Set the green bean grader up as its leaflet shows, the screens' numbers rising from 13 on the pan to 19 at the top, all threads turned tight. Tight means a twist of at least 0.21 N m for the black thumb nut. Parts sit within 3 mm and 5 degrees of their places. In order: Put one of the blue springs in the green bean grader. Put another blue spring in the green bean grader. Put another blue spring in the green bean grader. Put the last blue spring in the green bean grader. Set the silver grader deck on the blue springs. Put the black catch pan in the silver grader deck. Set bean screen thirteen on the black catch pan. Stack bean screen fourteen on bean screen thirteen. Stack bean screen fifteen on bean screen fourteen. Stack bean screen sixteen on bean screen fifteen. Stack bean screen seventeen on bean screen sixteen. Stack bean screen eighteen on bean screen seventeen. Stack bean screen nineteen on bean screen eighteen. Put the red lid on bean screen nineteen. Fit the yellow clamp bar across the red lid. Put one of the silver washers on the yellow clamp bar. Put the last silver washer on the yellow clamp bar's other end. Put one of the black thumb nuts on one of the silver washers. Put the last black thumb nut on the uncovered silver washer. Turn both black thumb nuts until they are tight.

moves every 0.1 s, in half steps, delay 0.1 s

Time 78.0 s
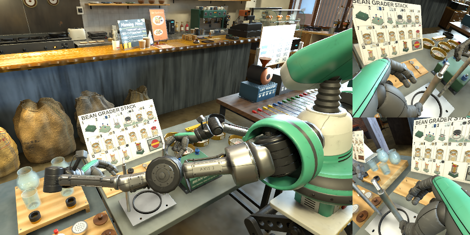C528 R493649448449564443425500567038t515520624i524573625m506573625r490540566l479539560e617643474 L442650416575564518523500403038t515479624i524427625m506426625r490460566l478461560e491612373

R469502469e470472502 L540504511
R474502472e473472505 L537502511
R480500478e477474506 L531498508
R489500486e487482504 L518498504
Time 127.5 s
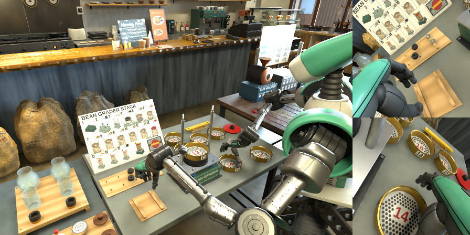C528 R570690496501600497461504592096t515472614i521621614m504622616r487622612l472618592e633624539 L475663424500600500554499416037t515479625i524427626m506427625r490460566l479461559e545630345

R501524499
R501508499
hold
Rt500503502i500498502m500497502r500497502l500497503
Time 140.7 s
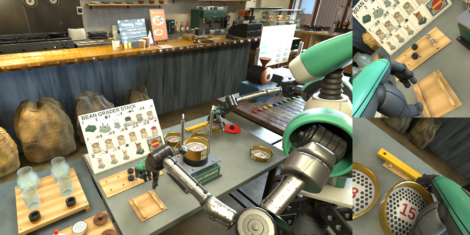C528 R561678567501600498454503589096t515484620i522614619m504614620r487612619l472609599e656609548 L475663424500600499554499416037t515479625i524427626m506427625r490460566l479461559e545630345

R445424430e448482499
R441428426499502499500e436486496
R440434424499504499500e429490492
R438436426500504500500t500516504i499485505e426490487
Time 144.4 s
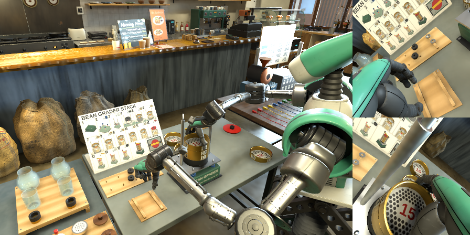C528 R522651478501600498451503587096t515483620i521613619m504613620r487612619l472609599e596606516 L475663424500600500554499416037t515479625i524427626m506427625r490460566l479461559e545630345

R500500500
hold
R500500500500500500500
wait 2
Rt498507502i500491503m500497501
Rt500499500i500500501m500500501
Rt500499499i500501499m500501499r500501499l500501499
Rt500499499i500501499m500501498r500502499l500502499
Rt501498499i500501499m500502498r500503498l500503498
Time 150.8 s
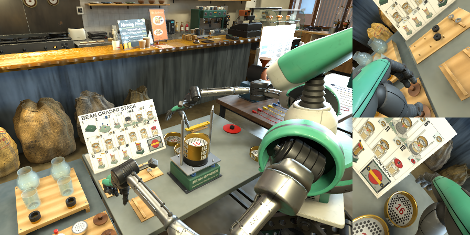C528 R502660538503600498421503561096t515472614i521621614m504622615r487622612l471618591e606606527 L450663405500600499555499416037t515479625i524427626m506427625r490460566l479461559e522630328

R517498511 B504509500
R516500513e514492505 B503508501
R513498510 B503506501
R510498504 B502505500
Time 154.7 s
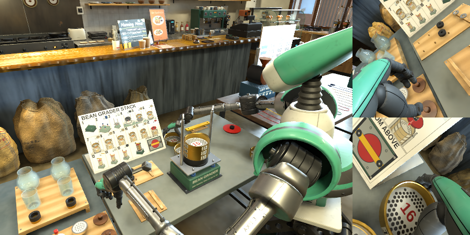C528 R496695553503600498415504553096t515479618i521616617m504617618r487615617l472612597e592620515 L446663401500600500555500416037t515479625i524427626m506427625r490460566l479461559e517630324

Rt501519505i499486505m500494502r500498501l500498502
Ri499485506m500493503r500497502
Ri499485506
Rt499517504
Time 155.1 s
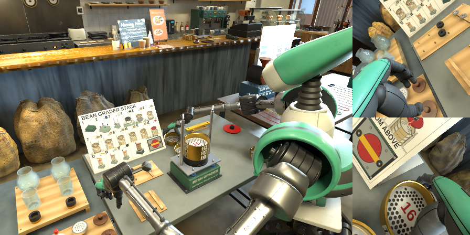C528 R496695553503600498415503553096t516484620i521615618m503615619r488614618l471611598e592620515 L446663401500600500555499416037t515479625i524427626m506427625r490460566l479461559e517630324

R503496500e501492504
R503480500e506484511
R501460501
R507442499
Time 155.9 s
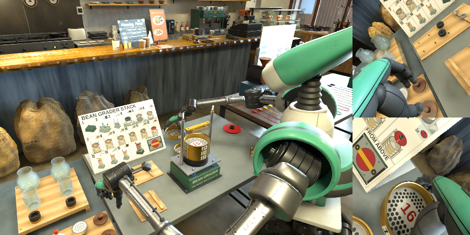C528 R499682552502600498415503552096t515484620i521614619m503614620r488612619l472610598e599613522 L446663401500600500555499416037t515479625i524427626m506427625r490460566l479461559e517630324

R509420425e527464518
R509414422499502499500
R510414424
R512416428499502499500
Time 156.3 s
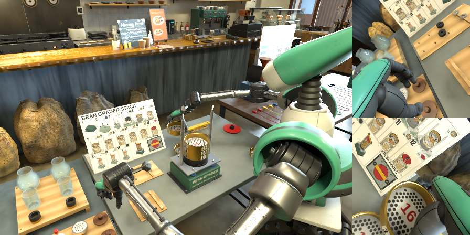C528 R501666538502600498415503553096t515484620i521614619m503614620r488612619l472610598e606607526 L446663401500600500555499416037t515479625i524427626m506427625r490460566l479461559e517630324

R511422435
R508442449t500516504i499485505m501495501
R504462465
R501480482
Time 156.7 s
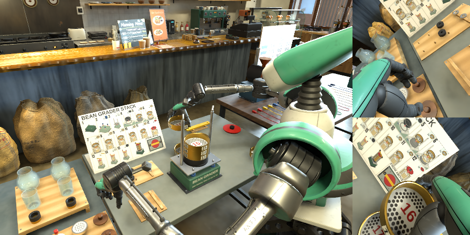C528 R504651525502600498416503554096t515484620i521614619m503614620r488612619l472610598e608602527 L446663401500600500555499416037t515479625i524427626m506427625r490460566l479461559e517630324

R500488492500502500500
hold
hold
hold
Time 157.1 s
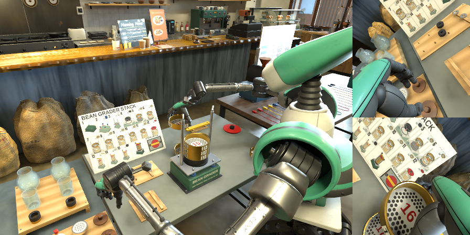C528 R504648522502600498416503555096t515484620i521614619m503614620r488612619l472610598e608602527 L446663401500600499555499416037t515479625i524427626m506427625r490460566l479461559e517630324

R501500499 L500496500
Re499490499 L500492500
Re500484497 L501484499e501488501
R500498500e500480494 L501476499e504480501
Re500482492 L501472499e504476504
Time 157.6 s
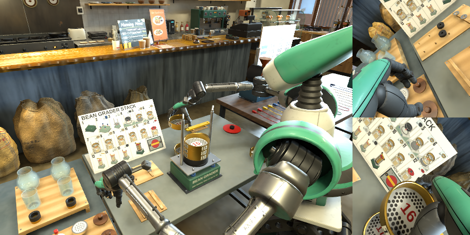C528 R504648522502600498416503555096t515484620i521614619m503614620r488612619l472610598e608600527 L446661401500600500555500416037t515479625i524427626m506427625r490460566l479461559e517628324

Re500476492 L500468500e504470504
Re501474490 L500466500e504466504
Rt499515504i499485505m501494501e500472489 L500462500e506462503
Re500470489 L501456499e507460504
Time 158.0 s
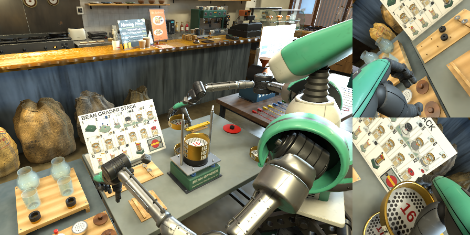C528 R504649522503600498416503555096t515484620i521614619m503614620r488612619l472610598e608595525 L446655401500600500555499416037t515479625i524427626m506427625r490460566l479461559e518622325

Re498470487 L503458500e506460506
R503500500500500500500e498470487 L500458500e506458506
Re498470487 L500460500e506458506
Re497472489 L500462500e504460504
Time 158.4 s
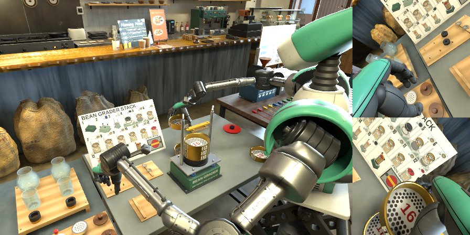C528 R504649522503600498416503554096t514483620i522613619m504614620r488612619l472610598e608589522 L446646401500600500555500416037t515479625i524427626m506427625r490460566l479461559e519614326

R500498500e497474489 L503466500e504464504
Re497478492 L500468500e503470503
Re497480492 L500472500e503474503
R501498499e499486493 L500482500e503482503
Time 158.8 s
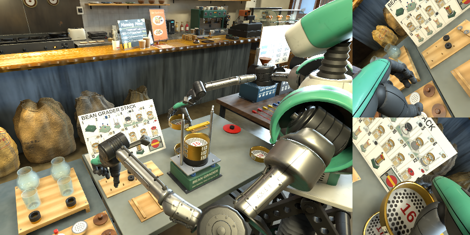C528 R504648522503600498416503554096t514483620i522613619m504614620r488612619l472610598e607583520 L446638401500600500555500416037t515479625i524427626m506427625r490460566l479461559e520606327

Rt501515503e499490496 L500486500e503486503
L501494499
hold
hold
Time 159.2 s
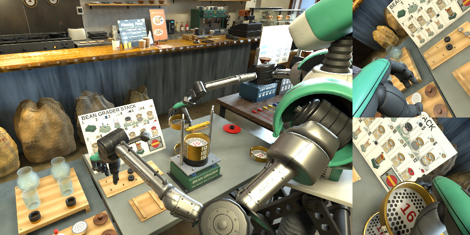C528 R504649522503600498416503554096t515484620i522614619m504614620r488612619l472610598e607581519 L446636401500600499555499416037t515479625i524427626m506427625r490460566l479461559e520603328

Rt499514504i498484505
L500496500
hold
R503490491
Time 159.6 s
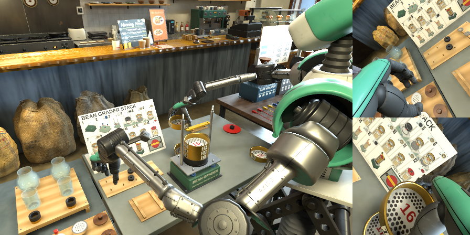C528 R504649522503600498416503554096t515482620i521613619m504613620r488612619l472610598e607582519 L446636401500600499555500416037t515479625i524427626m506427625r490460566l479461559e520603328

R507478476500502500500
R509462453500504500500
R513450432500506500500
R519446415501508499500
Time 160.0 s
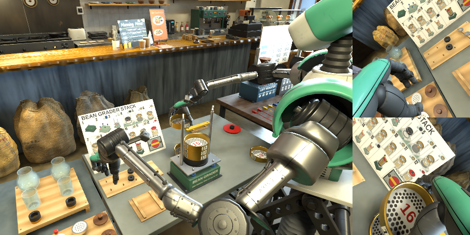C528 R505643516502600498417503556096t515482619i521613619m504613620r488612619l472610598e608581520 L446636401500600499555499416037t515479625i524427626m506427625r490460566l479461559e520603328

R522450404501510499500t499515503i499485504e492484500
R531460399499508499500e490488499
R543472402499504499500e497494500
R551490410499498499500e503504500
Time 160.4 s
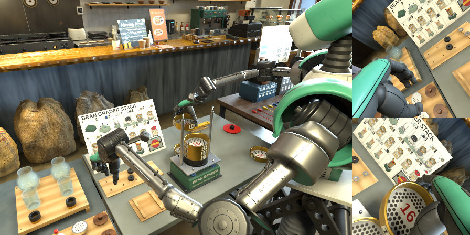C528 R511635496502600498421503561096t515484620i521613619m504614620r487612619l472610598e607578520 L446636401500600500555500416037t515479625i524427626m506427625r490460566l479461559e520603328

R553508417500492497500e507510501
R546520433500490497500e506510500
R531520454499490499500e501506499
R517512474t498513503i500484505
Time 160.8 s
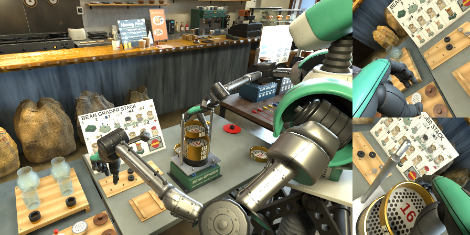C528 R521637481503600498418503557096t516484620i521613619m504614620r487612619l472610598e608579520 L446635401500600500555500416037t515479625i524427626m506427625r490460566l479461559e520603328

R508506489500496500500
R504500496
hold
R501498499499500499500
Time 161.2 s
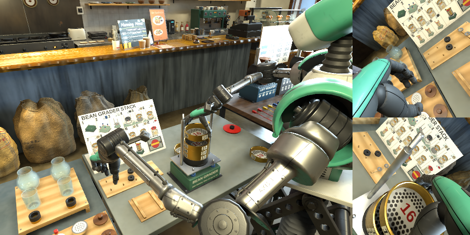C528 R522638478503600498417503555096t515483620i522613619m504614620r487612619l472610598e608580520 L446636401500600500555500416037t515479625i524427626m506427625r490460566l479461559e520603328

hold
hold
R500500500
R499510499501500504500
R499520496501500507500
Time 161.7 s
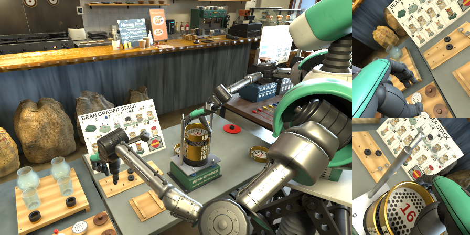C528 R523638478503600498417504555096t515483620i522613619m504614620r487612619l472610598e608580520 L446636401500600500555500416037t515479625i524427626m506427625r490460566l479461559e520603328

R500524494t500514504i498483505m500494502
R501520496
R501516499501500501500
R501514501
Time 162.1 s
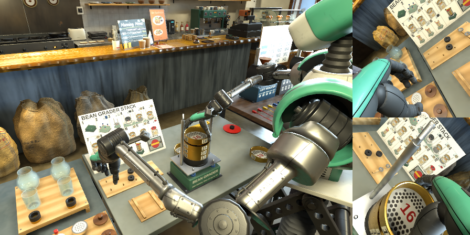C528 R522643477500600498416501555096t515483619i522613619m504613620r487612619l472610598e609583519 L446635401500600500555500416037t515479625i524427626m506427625r490460566l479461559e520603328

R501508501
R500502500
hold
hold
hold
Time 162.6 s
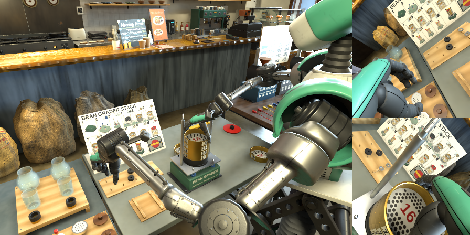C528 R522645477499600499416500555096t515482619i521612619m504613620r487612619l472610598e609584519 L446635401500600500555500416037t515479625i524427626m506427625r490460566l479461559e520603328

hold
hold
R500500500
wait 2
R500502500t500507503i500492503m500497501
Rt501500500i500500501m500500501
Rt500499499i500501499m500501499r500501499l500501499
Rt500500499i500501498m500502498r500502499l500502498
Rt498499499i500501498m500502498r500503498l500503498
Rt502497499i500503498m500503498r500504498l500503497
Rt505492496i500507496m500505497r500508494l500506494
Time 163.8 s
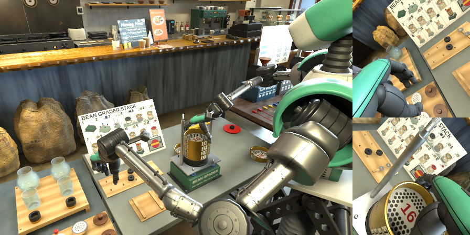C528 R522645477500600499416500555096t514480618i522615617m504616619r487615617l471613596e609584519 L446635401500600500555500416037t515479625i524427626m506427625r490460566l479461559e520603328

Rt500493495i500505497m500505497
Rt498495497i500503499r500505496l500504497
Rt497498498m500502499l499504497
R500488500
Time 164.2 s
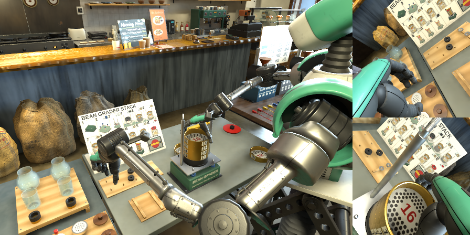C528 R522645477500600499416500555096t515473614i522621614m504621616r487622612l472616593e609584519 L446635401500600500555500416037t515479625i524427626m506427625r490460566l479461559e520603328

R500470500
R494456503500498500500
R486452506500496500500
R472456520499492499500e496474504
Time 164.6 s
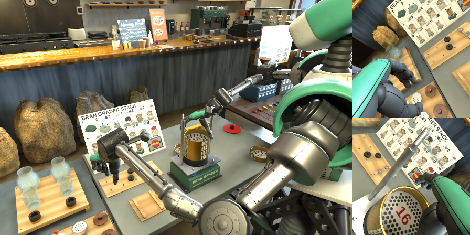C528 R521639478499600499416500554096t514473614i522621615m504621615r487622612l472617593e609582520 L446635401500600500555500416037t515479625i524427626m506427625r490460566l479461559e520603328

R458466540499484499500e500474506
R453480566499478499500e507478507
R459496588500476500500e518486510
R469512604500474500500
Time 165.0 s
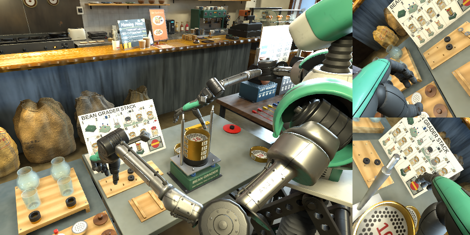C528 R513633487501600498410502543096t514473614i522621615m504622615r487622612l471617593e609577521 L446636401500600500555500416037t515479625i524427626m506427625r490460566l479461559e520603328

R481532608500474500500
R490554602500474500500
R494574589500472500500
R497590575501472501500
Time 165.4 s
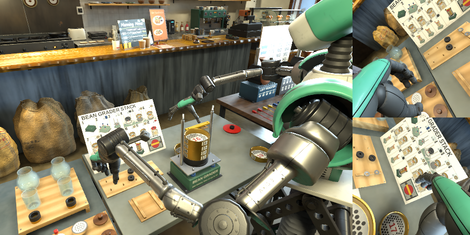C528 R509641509503600499403503525096t514473614i522621615m504622615r487622612l471617593e613577522 L446635401500600500555500416037t515479625i524427626m506427625r490460566l479461559e520603328

R501602559501474501500
R506612545503474500500e486534486
R509616534501474499500
R513614527500474500500
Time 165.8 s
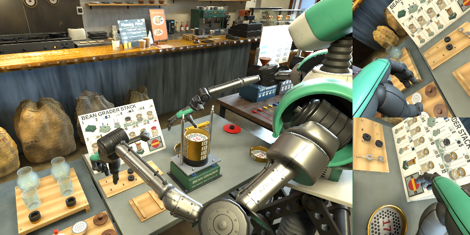C528 R509662520503600500400503506096t514473614i522621615m504622615r487622612l471617593e612584520 L446635401500600499555500416037t515479625i524427626m506427625r490460566l479461559e520603328

R519612515500476500500
R520594508501480501500
R517566503501486501500
R510538501501492501500
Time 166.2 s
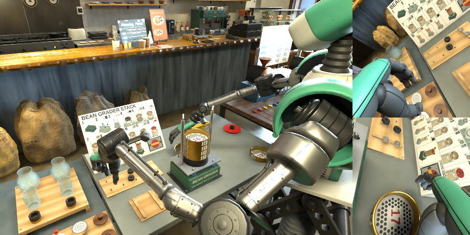C528 R512682523503600500401504490096t514473614i522621615m504622615r487622612l471617593e608594515 L446636401500600499555499416037t515479625i524427626m506427625r490460566l479461559e520603328

R504520499
R503508500500498500500
hold
hold
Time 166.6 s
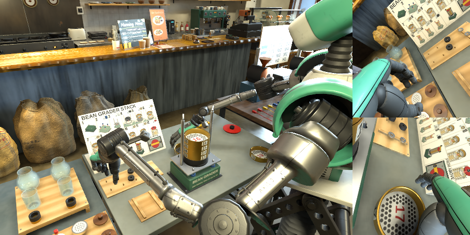C528 R513686523503600501401503487096t514473614i522621615m504622615r487622612l471617593e607598513 L446635401500600500555500416037t515479625i524427626m506427625r490460566l479461559e520603328

R500500500
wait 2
R499518499
R499538499
R499546499
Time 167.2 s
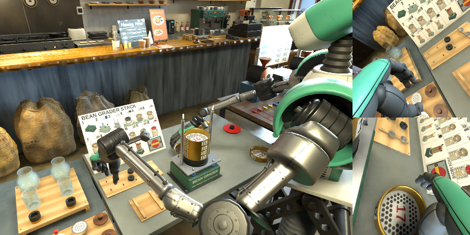C528 R513689523503600500401503487096t514473614i522621615m504622615r487622612l471617593e607599512 L446635401500600500555500416037t515479625i524427626m506427625r490460566l479461559e520603328

R499540499
R499524499
hold
hold
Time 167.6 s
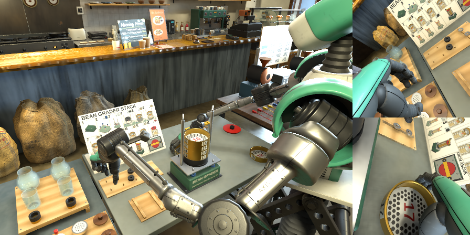C528 R512696523503600500401503487096t514473614i522621615m504622615r487622612l471617593e603604507 L446636401500600500555500416037t515479625i524427626m506427625r490460566l479461559e520603328

Rt501503502i499497502m500498502r500497502l500497503
Rt501508505i499491506m500492506r500491506l500495505
Rt501510507i500493505m500494505r500494504l500497503
Rt500505503i500498501m500499500r500495503l500497502
Rt500513504i500494501m500500498
